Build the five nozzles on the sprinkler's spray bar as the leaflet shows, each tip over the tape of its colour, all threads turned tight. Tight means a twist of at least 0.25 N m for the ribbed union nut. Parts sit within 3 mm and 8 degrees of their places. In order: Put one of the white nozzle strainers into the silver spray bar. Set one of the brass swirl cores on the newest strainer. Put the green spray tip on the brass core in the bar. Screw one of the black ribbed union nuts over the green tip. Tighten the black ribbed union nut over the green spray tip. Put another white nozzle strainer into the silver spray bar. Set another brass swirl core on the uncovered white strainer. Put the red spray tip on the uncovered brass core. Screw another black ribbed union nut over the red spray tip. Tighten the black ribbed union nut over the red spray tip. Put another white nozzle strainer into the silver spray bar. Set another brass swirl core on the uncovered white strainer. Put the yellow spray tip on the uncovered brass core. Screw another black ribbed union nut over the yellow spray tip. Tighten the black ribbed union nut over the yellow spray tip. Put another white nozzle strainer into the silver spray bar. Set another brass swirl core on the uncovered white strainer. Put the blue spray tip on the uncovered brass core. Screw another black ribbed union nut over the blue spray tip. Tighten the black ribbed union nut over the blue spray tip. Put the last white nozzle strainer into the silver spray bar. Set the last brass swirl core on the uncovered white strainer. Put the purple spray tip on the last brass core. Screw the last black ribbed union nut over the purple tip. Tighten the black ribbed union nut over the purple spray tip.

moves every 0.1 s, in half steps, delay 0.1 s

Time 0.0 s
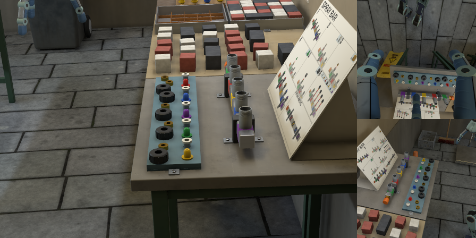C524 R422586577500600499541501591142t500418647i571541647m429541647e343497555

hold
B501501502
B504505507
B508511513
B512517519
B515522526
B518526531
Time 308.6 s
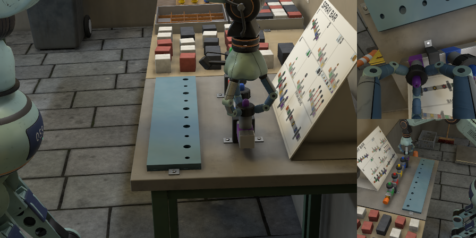C524 R532639557500600500576500565037t500474632i523513632m477514632e457541581

R502498501501612498500
R502498499501610498500
R500500500502612501500
R502500501502612501500i481495490m514489492
R500500500498460499500i480499490m512486491
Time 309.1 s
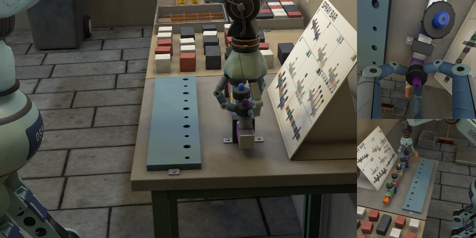C524 R532639557500600500594500466036t500474632i525508632m481517632e457541581

R500500500
hold
Ri486495491
hold
R500500494500508500500t500512493m518488489
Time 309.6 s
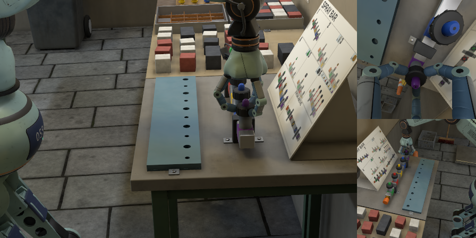C524 R532639558500600499600500493037t500473632i520513631m475514633e457541581

R500500494502526501500
R500500494502534499500
R499500496501530498500i484495491
R499500498500520500500
Rt500512493i481498490m513484490
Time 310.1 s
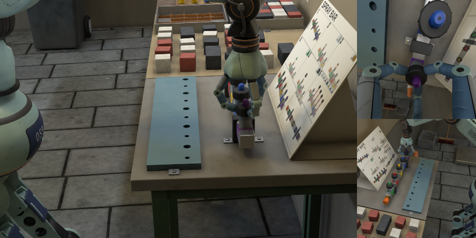C524 R532639557500600499596500471036t500474632i523510632m480516632e457541581

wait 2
Rt500507497i490497496m508492496
Rt500501500i499500500m501499500
Rt500498500i501501500m499501500
Rt500496500i502502500m496501500
Rt500496500i502502500m496501500
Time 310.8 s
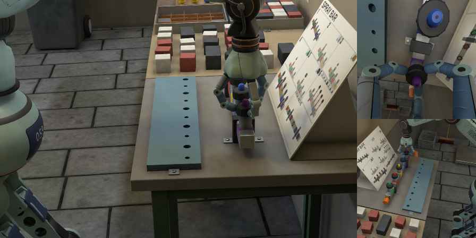C524 R532639557500600500595500469040t500472632i526511632m479518632e457541581

Rt500497500m497501500
hold
Ri501502500m498500500
R500490500i501503500m498499500
R500472500i500503500m498498500
R500448500500494500500m498498500
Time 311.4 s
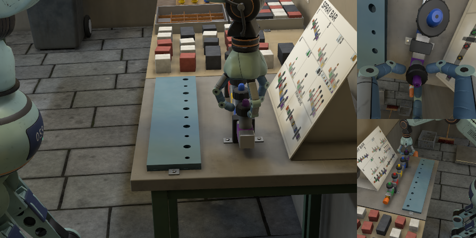C524 R532638557500600500595500469047t500469632i528514632m474518633e456541581

R495424503500482500500
R485410508500462500500
R468410518500442500500
R450422527500428500500
R438440532499422502500
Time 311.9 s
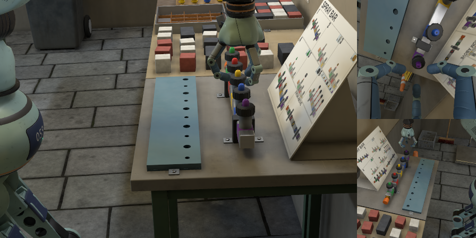C524 R529618559500600500600500496047t500468632i527515632m472516633e449530583

R431454536499420502500
R427466541501422502500
R425470542501424502500
R420472543499428502500
R428474539500440500500
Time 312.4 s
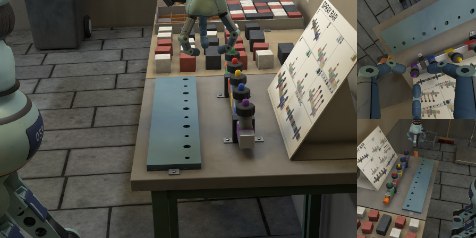C524 R510606569500600500576500564047t500468632i527515632m472516633e431513590

R446480528502460501500
R468490516501478502500
R488496507
hold
hold
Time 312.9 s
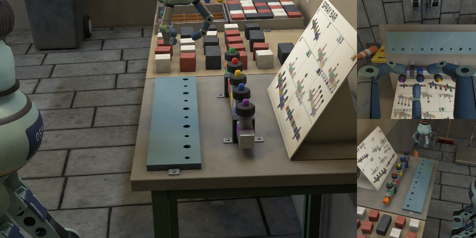C524 R497601576500600500550500586047t500468632i527515632m472516633e419506594

R500500500500500500500
hold
hold
hold
hold
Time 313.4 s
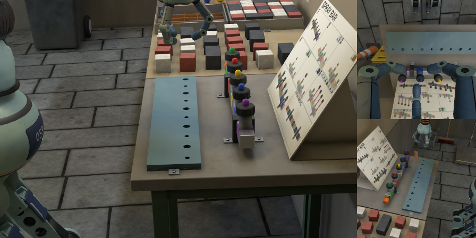C524 R497601576500600500550500586047t500468632i527515632m472516633e419506594

hold
hold
hold
hold
hold
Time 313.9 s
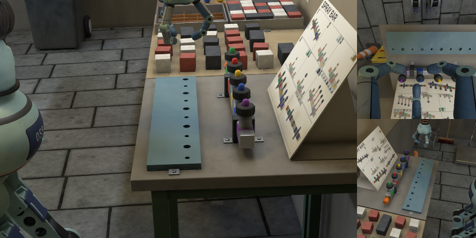C524 R498601576500600500551500586047t500468632i527515632m472516633e419506594

done
